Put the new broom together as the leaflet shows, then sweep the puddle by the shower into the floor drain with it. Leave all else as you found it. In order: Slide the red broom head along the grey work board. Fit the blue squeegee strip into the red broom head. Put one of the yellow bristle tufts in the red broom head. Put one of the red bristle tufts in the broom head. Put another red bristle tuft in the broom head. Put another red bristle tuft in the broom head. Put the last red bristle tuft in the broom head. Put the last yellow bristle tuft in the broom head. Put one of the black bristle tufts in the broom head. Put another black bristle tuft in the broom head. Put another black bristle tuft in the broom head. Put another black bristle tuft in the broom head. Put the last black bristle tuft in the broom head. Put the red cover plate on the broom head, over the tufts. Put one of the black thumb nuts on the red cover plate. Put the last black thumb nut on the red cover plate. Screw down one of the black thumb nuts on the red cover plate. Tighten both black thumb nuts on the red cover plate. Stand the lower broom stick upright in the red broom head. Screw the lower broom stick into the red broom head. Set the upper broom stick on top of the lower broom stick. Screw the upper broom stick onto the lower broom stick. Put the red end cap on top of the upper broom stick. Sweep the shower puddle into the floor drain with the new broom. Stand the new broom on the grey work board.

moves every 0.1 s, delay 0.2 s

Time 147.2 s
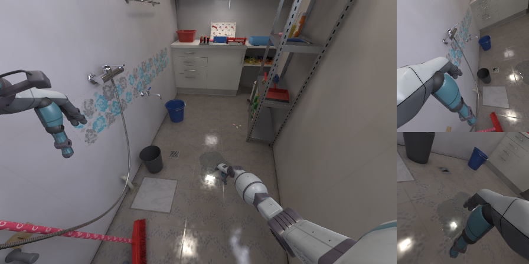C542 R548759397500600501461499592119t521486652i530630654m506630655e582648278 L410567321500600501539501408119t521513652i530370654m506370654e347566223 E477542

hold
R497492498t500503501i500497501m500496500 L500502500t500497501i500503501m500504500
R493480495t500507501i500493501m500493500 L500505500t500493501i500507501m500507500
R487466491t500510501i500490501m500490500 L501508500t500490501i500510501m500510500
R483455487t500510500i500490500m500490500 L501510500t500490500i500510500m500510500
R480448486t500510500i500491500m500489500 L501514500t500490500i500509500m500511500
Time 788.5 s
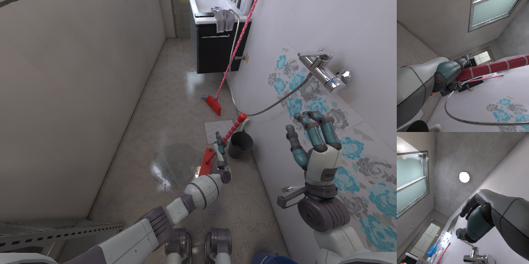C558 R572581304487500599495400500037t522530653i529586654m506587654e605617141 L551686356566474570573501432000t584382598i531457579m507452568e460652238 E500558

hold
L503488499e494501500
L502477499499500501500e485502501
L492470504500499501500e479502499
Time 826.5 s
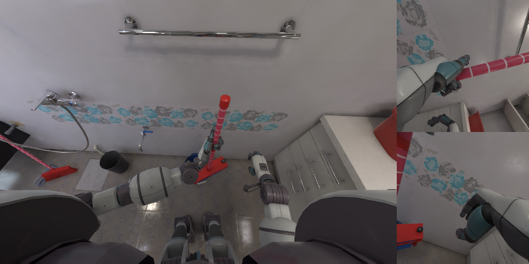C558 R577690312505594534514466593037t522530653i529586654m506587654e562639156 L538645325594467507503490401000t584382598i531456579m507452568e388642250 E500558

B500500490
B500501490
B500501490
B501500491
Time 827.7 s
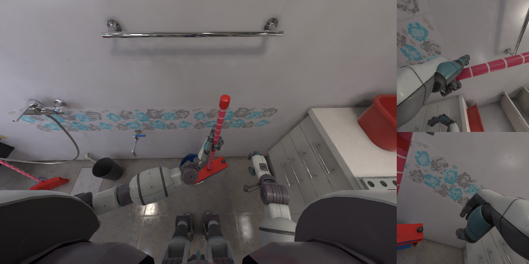C558 R577690312505594534514466593037t522530653i529586654m506587654e562639156 L538645325594467507503490401000t584382598i531456579m507452568e388642251 E500558

B500501492
B500501493
B500500493
B500500493
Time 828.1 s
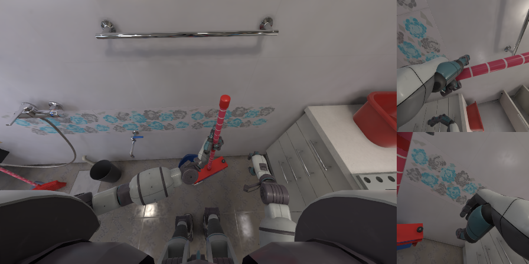C558 R577690312505594534514466593037t522530653i529586654m506587654e562639156 L538645325594467507503490401000t584382598i531456579m507452568e388642251 E500558

B500500493
B501500494
B501500495
B500500495
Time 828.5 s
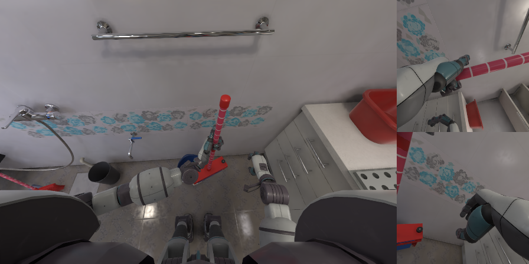C558 R577690312505594534514466593037t522530653i529586654m506587654e562639156 L538645325594467507503490401000t584382598i531456579m507452568e388642251 E500558

B500500496
B500500496
B500500497
B500500497
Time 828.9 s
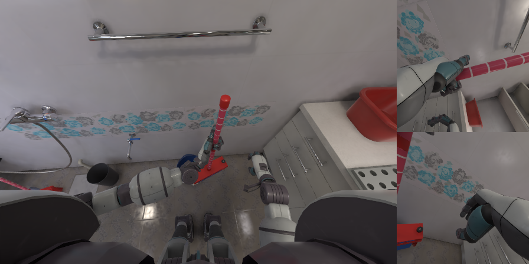C558 R577690312505594534514466593037t522530653i529586654m506587654e562639156 L538645325594467507503490401000t584382598i531456579m507452568e388642251 E500558

hold
hold
B500500499
B501500493
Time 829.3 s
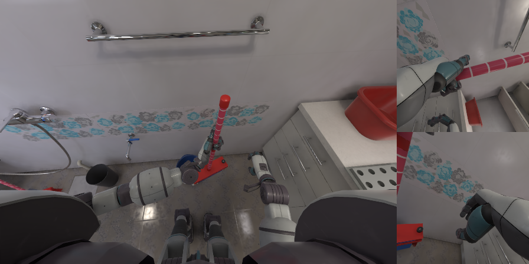C558 R577690312505594534514466593037t522530653i529586654m506587654e562639156 L538645325594467507503490401000t584382598i531456579m507452568e388642250 E500558

B501500481
B502501467
B502501453
B503501441
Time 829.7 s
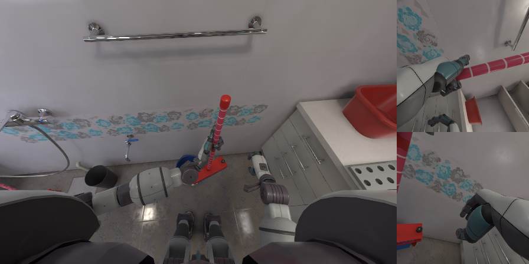C558 R577690312505594534514466593037t522530653i529586654m506587654e561639155 L538645325594467507503490401000t584382598i531456579m507452568e388642252 E500558

B504501432
B504501425
B504501420
B504501418
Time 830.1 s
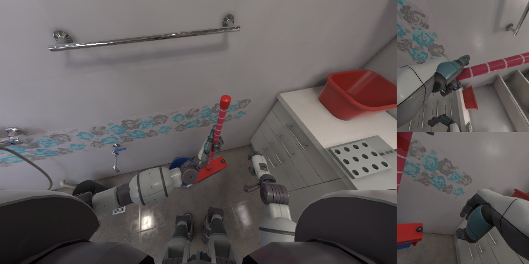C558 R577690312505594534514466593037t522530653i529586654m506587654e562639156 L538645325594467507503490401000t584382598i531456579m507452568e388642251 E500558

B504502420
B504501424
B504501430
B504501439
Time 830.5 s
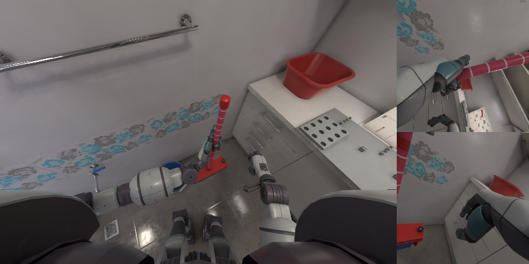C558 R577690312505594534514466593037t522530653i529586654m506587654e561639155 L538645325594467507503490401000t584382598i531456579m507452568e389642254 E500558

B503501450
B502501462
B501500476
hold
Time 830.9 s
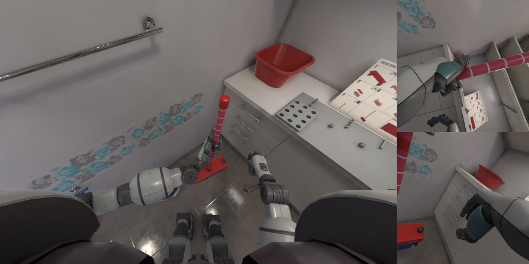C558 R577690312505594534514466593037t522530653i529586654m506587654e562639155 L538645325594466507503490401000t584382598i531456579m507452568e389642252 E500558

B500500498
B500500498
B500500495
B500500494
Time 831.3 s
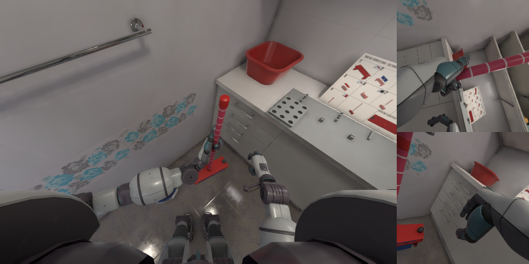C558 R577690312505594534514466593037t522530653i529586654m506587654e562639156 L538645325594467507503490401000t584382598i531456579m507452568e388642251 E500558

B500500492
B501500490
B501501488
B501501487
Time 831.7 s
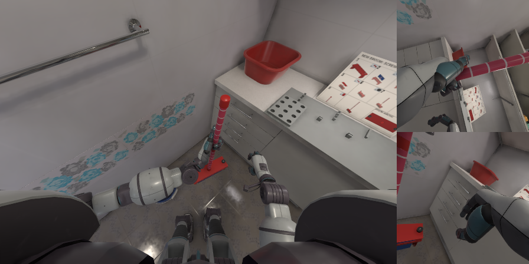C558 R577690312505594534514466593037t522530653i529586654m506587654e562639156 L538645325594467507503490401000t584382598i531456579m507452568e388642250 E500558

B500500486
B501500485
B501500484
B501500483
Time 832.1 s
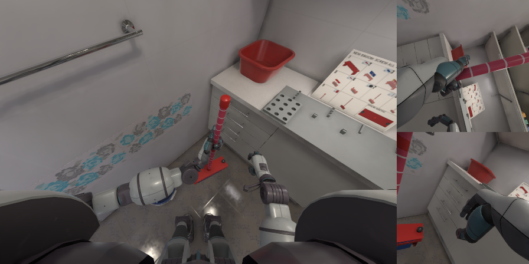C558 R577690312505594534514466593037t522530653i529586654m506587654e563639156 L538645325594467507503490401000t584382598i531456579m507452568e388642250 E500558

B501500482
B501501482
B501501481
B501500481
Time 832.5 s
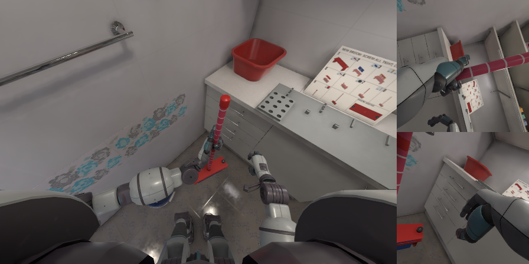C558 R577690312505594534514466593037t522530653i529586654m506587654e562639156 L538645325594467507503490401000t584382598i531456579m507452568e388642250 E500558

B501500481
B501500482
B501501482
B501500482
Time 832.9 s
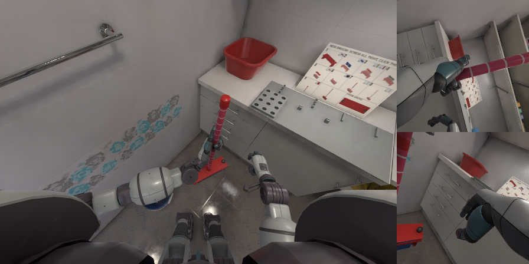C558 R577690312505594534514466593037t522530653i529586654m506587654e562639156 L538645325594467507503490401000t584382598i531456579m507452568e388642251 E500558

B501500483
B501500484
B500501485
B500501486
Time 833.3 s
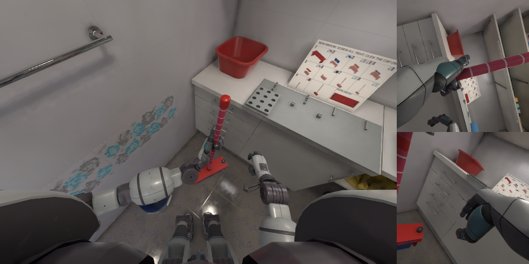C558 R577690312505594534514466593037t522530653i529586654m506587654e562639156 L538645325594467507503490401000t584382598i531456579m507452568e388642251 E500558

B501500487
B501500489
B501500490
B500500492
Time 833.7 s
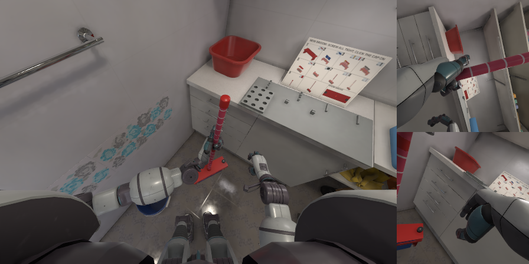C558 R577690312505594534514466593037t522530653i529586654m506587654e563639156 L538645325594467507503490401000t584382598i531456579m507452568e388642251 E500558

B500500494
B500500496
B500500497
hold
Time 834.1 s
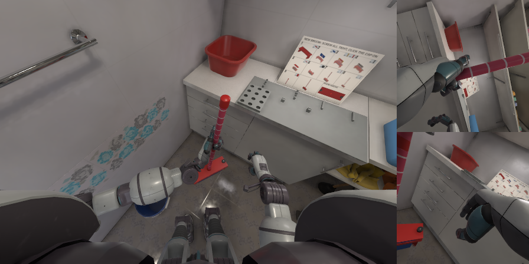C558 R577690312505594534514466593037t522530653i529586654m506587654e562639156 L538645325594467507503490401000t584382598i531456579m507452568e388642251 E500558

hold
hold
B500500498
hold
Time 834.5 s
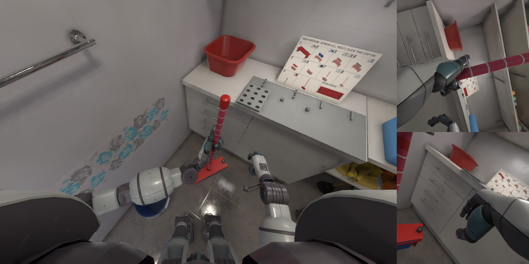C558 R577690312505594534514466593037t522530653i529586654m506587654e562639156 L538645325594467507503490401000t584382598i531456579m507452568e388642250 E500558

B500500497
B501500496
B501500495
B500500495
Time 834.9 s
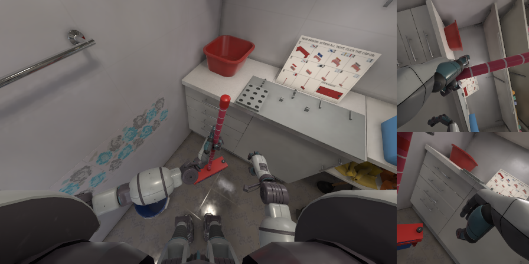C558 R577690312505594534514466593037t522530653i529586654m506587654e562639156 L538645325594467507503490401000t584382598i531456579m507452568e388642250 E500558

B500500495
B500500494
B500501494
B500501493
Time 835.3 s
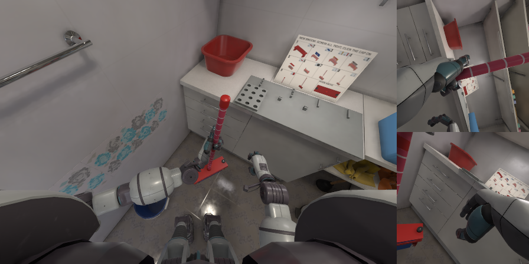C558 R577690312505594534514466593037t522530653i529586654m506587654e562639156 L538645325594467507503490401000t584382598i531456579m507452568e388642251 E500558

B501500493
B501500492
B501500492
B500500491
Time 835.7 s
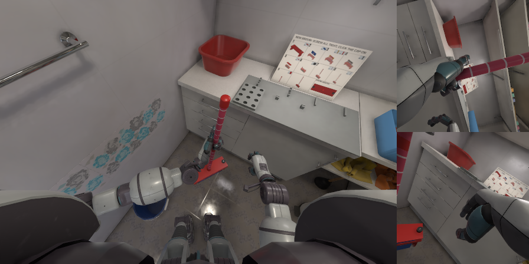C558 R577690312505594534514466593037t522530653i529586654m506587654e562639156 L538645325594467507503490401000t584382598i531456579m507452568e388642250 E500558

B500500491
B500500491
B501500491
B501500491
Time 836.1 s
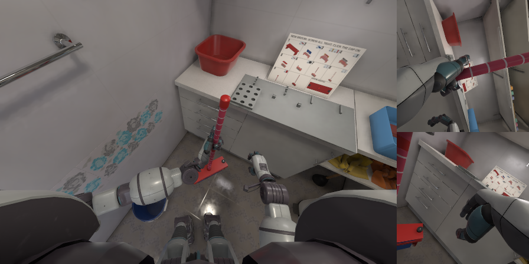C558 R577690312505594534514466593037t522530653i529586654m506587654e562639156 L538645325594467507503490401000t584382598i531456579m507452568e388642251 E500558

B501500491
B500500490
B500500490
B500501490
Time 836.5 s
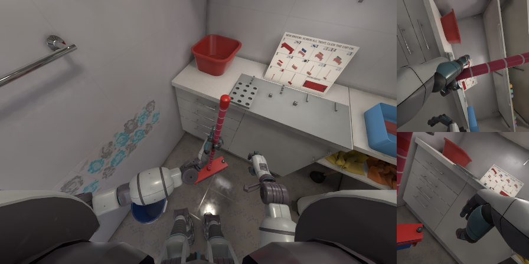C558 R577690312505594534514466593037t522530653i529586654m506587654e562639156 L538645325594467507503490401000t584382598i531456579m507452568e388642251 E500558

B501501491
B501500491
B501500491
B500500490
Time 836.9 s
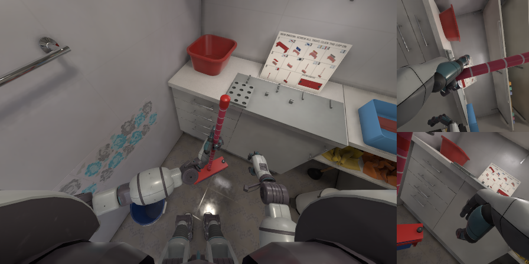C558 R577690312505594534514466593037t522530653i529586654m506587654e562639156 L538645325594467507503490401000t584382598i531456579m507452568e388642251 E500558

B500500491
B500500491
B500500492
B501500492
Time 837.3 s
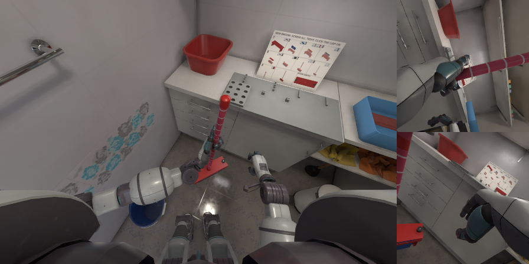C558 R577690312505594534514466593037t522530653i529586654m506587654e562639156 L538645325594467507503490401000t584382598i531456579m507452568e388642250 E500558

B501500492
B501500493
B500500493
B500500494
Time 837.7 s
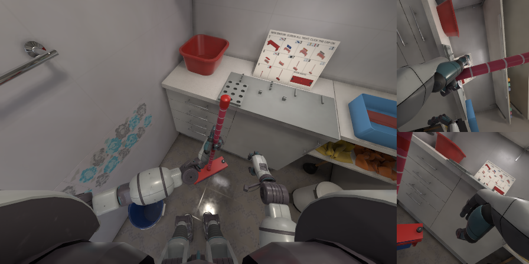C558 R577690312505594534514466593037t522530653i529586654m506587654e562639156 L538645325594467507503490401000t584382598i531456579m507452568e388642250 E500558

B500501494
B500501495
B500500495
B500500496
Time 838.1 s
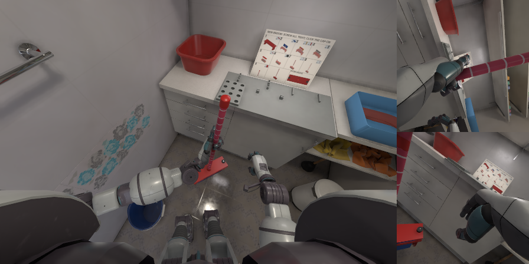C558 R577690312505594534514466593037t522530653i529586654m506587654e562639156 L538645325594467507503490401000t584382598i531456579m507452568e388642251 E500558

B500500497
B500500497
hold
B501500498
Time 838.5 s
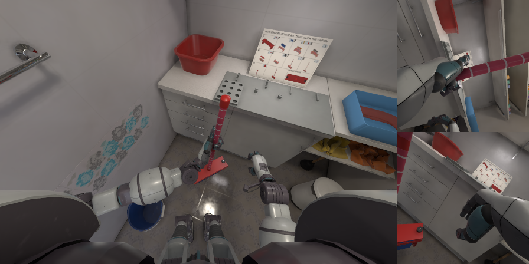C558 R577690312505594534514466593037t522530653i529586654m506587654e562639156 L538645325594467507503490401000t584382598i531456579m507452568e388642250 E500558

hold
B500500497
B500500487
B501500471
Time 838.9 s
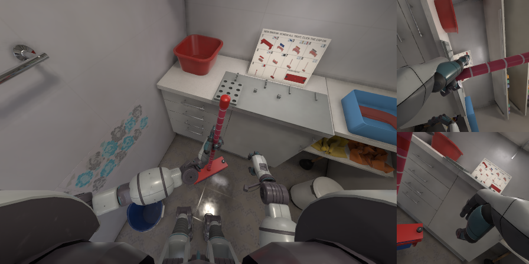C558 R577690312505594534514466593037t522530653i529586654m506587654e562639156 L538645325594467507503490401000t584382598i531456579m507452568e388642250 E500558

B503501453
B503501439
B504501431
B504501428
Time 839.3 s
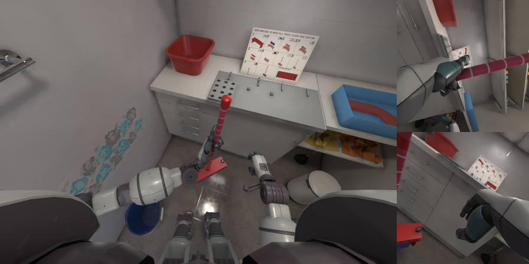C558 R577690312505594534514466593037t522530653i529586654m506587654e562639156 L538645325594467507503490401000t584382598i531456579m507452568e388642251 E500558

B504501430
B503501437
B502501450
B502501466
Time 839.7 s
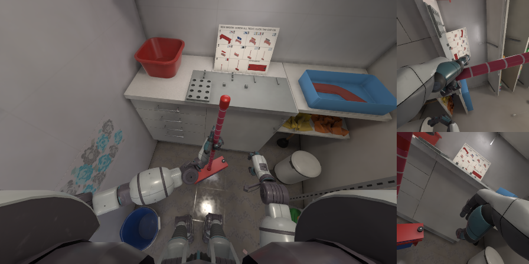C558 R577690312505594534514466593037t522530653i529586654m506587654e562639156 L538645325594467507503490401000t584382598i531456579m507452568e388642251 E500558

B501500484
hold
hold
hold
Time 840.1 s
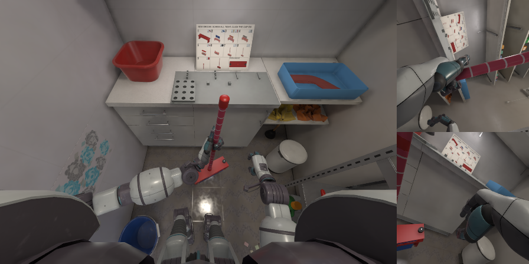C558 R577690312505594534514466593037t522530653i529586654m506587654e563639156 L538645325594466507503490401000t584382598i531456579m507452568e389642251 E500558

hold
hold
hold
hold
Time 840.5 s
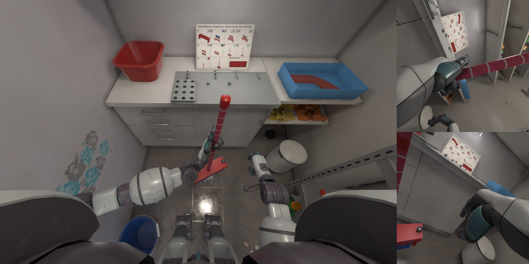C558 R577690312505594534514466593037t522530653i529586654m506587654e562639156 L538645325594467507503490401000t584382598i531456579m507452568e388642250 E500558

hold
hold
E499498
E493482
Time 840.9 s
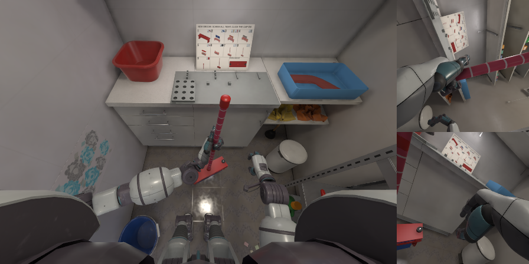C558 R577690312505594534514466593037t522530653i529586654m506587654e562639156 L538645325594467507503490401000t584382598i531456579m507452568e388642250 E500558

E481453
E469425
E463411
E467420
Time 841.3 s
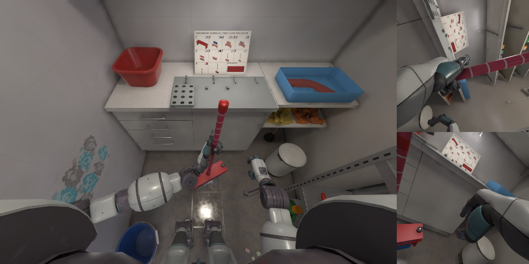C555 R575691313504594534512466593037t522530653i529586654m506587654e564640157 L536646325594467509506490401000t584382598i531456579m507452568e388643247 E499555

hold
hold
hold
hold
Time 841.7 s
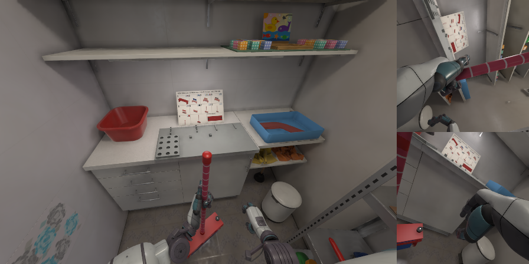C536 R564698320500594534499466594037t522530653i529586654m506587654e573647163 L522653326592467521519490402000t584382598i531456579m507452568e387650229 E491536

hold
hold
hold
L507489507
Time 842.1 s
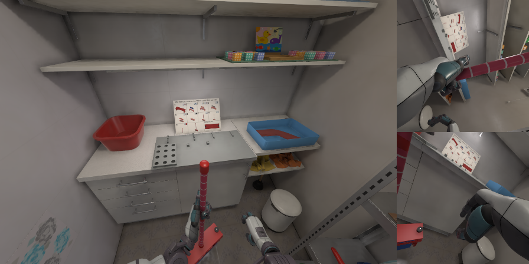C534 R562699320499594534498466594037t522530653i529586654m506587654e574648164 L521654326592467523520490403000t584382598i531456579m507452568e387651227 E490534

L513478515
L521465523500501502500
L525460527
L527456530e539518508
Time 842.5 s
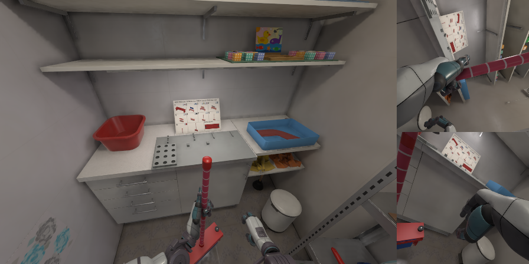C534 R562698320499594534498466594037t522530653i529586654m506587654e574648164 L524650329592467523520489403000t584382598i531456579m507452567e389653228 E490534

L527457530e538515514
L526457530500501502500e526505533
L526459528e508490555
L524457528e492475576
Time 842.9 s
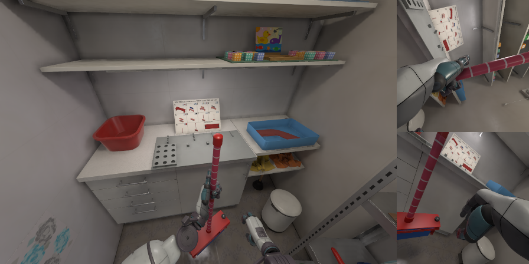C534 R562699320499594534498466594037t522530653i529586654m506587654e574648164 L534633341592467521519490402000t584382598i531456579m507452568e403659232 E490534

L523454528499501503500e489466581
L520452525e490462577
L518448522499502502500e491459573
L516446517e490455569
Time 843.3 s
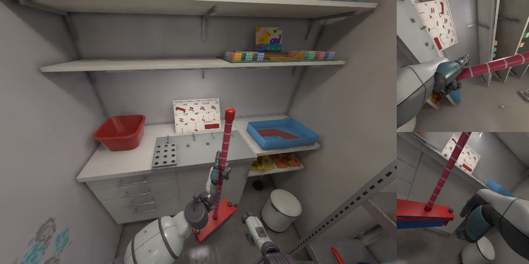C534 R562698320499594534498466594037t522530653i529586654m506587654e574648164 L544616352592467520517490402000t584382598i531456579m507452568e407654253 E490534

L513443515500502503500e491452565
L509441512500503503500e490450559
L506441510e489448553
L503440506500503502500e487445549
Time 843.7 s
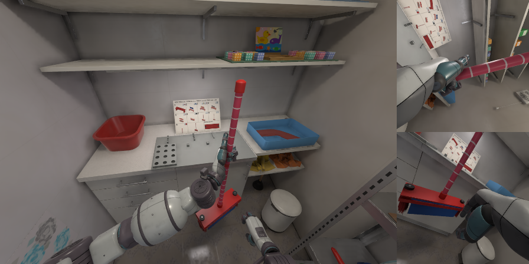C534 R562699320499594534498466594037t522530653i529586654m506587654e574648164 L550595359593467518515489402000t584382598i531456579m507452568e406640278 E490534

L501438503500503502500e486442545
L500440502499504503500e486442540
L500440502500503502500e488442536
L500445502500503502500e488441533
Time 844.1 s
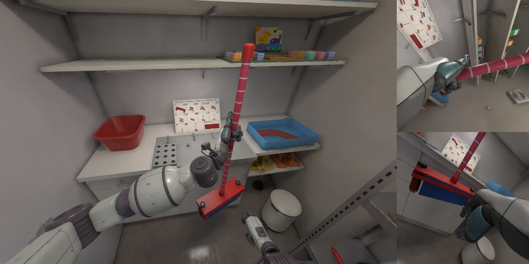C534 R562699320499594534498466594037t522530653i529586654m506587654e574648164 L552571362593467514511489401000t584382598i531456579m507452568e403622296 E490534

L500453501e484430533
L499457502500502503500e480416532
L499457502500503503500e480405528
L498458503499503503500e483401522
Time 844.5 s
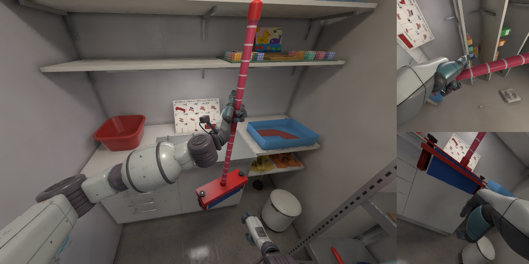C534 R562699320499594534498466594037t522530653i529586654m506587654e574648164 L552548363594467510507490401000t584382598i531456579m507452568e397593311 E490534

L498457504499503503500e486400515
L497453513499504503500e489402508
L494451524500505504500e490412500
L489461539500506504500e492433495
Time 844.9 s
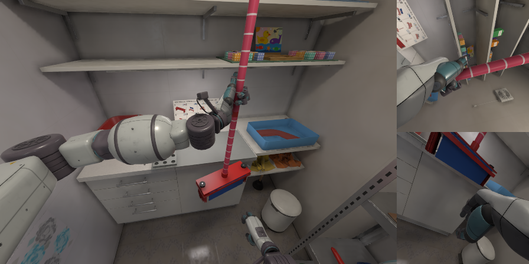C534 R562699320499594534498466594037t522530653i529586654m506587654e574648164 L552534364594466506503489401000t584382598i531456579m507452568e393566317 E490534

L486477550500507503500e495459496
L484492557500507503500e499485500
L484500559500507503500e504510503
L485503558500507502500e511538507
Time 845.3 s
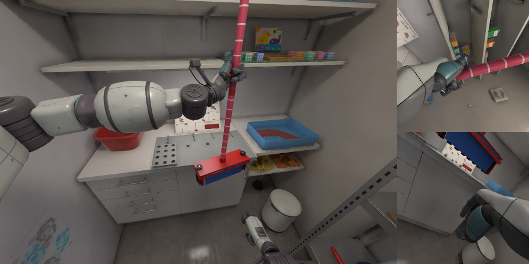C534 R562699320499594534498466594037t522530653i529586654m506587654e574648164 L549519377594467498494489401000t584382598i531456579m507452568e390543317 E490534

L486505557500507502500e521561510
L486507558500506502500e533570510
L485505558500506502500e543565510
L484510562499505502500e553557511
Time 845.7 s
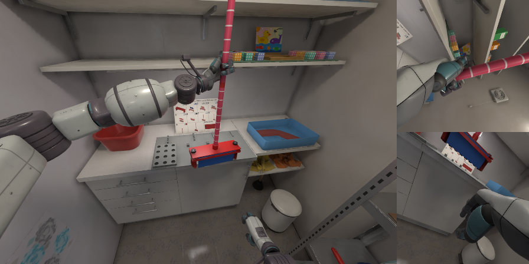C534 R562699320499594534498466594037t522530653i529586654m506587654e574648164 L542520402594467487482489402000t584382598i531456579m507452568e398563319 E490534

L483523561498505502500e551542509
L492523533e530522504
L496523514e514514499
L499519501500500501500e502510497
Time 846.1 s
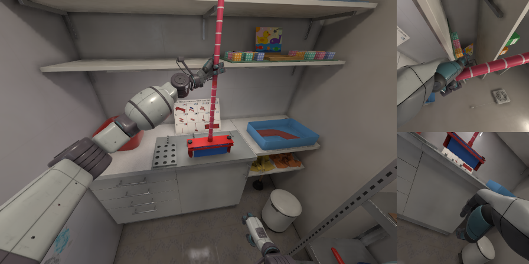C534 R562699320499594534498466594037t522530653i529586654m506587654e574648163 L537524422592468480475489404000t584382598i531456579m507452568e414580322 E490534

Le498501499
Le496494500
L501500500e496495500
Le497496500
